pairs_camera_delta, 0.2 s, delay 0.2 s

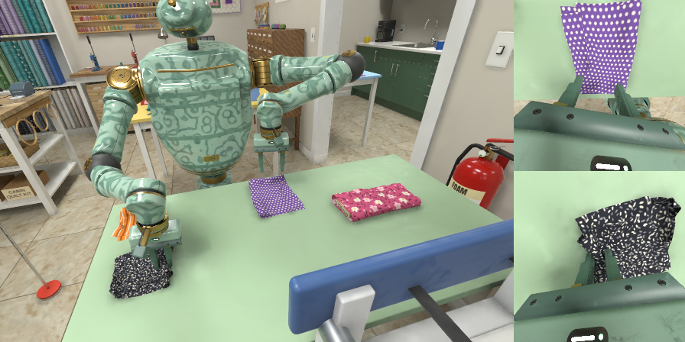R -242 237 653, -2 86 50, -96 12 -24, 20. L 52 -10 870, 5 86 51, -100 4 3, 58. Base. Camera 1338, -5 -86 -51

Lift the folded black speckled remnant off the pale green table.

R: position x=-5 y=+2 z=+0 rotation rx=-0.4 ry=-0.5 rz=+0.8 grip=-11 | L: position x=+0 y=+0 z=+0 | base forward=+0 left=+0 turn_left=+0.0
